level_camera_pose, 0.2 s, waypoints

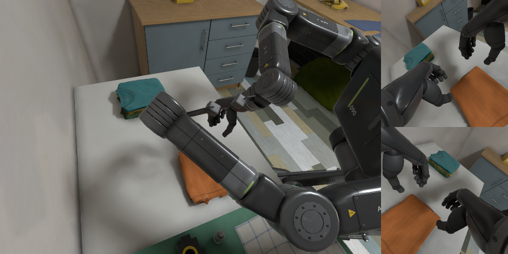R 126 478 401, -11 97 -21, -60 10 80, 41, tips 15 19 124, 21 75 125, 4 75 126, -13 76 122, -27 77 109. L 12 479 354, 22 97 -7, 12 -10 -99, 41, tips 15 -19 124, 21 -75 125, 4 -75 125, -13 -75 121, -27 -78 109. Base. Camera 1364, 6 77 64, 100 -7 0
R532620350489597479440510580041t500500500i500500500m500500500r500500500l500500500 L503620338522597493512490401041t500500500i500500500m500500500r500500500l500500500 B500500500

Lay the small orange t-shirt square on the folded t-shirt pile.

R532623350490597478440511579040t500501500l500499500 L503623339522597492512489401040l500501500
